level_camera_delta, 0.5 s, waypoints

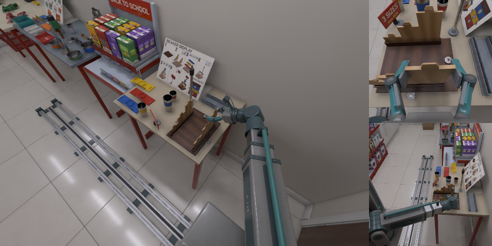R 155 673 543, -64 57 51, 62 0 79, 71. Base. Camera 1638, 0 81 58, 100 0 0

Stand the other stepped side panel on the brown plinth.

R501519500500500500490 B500500500
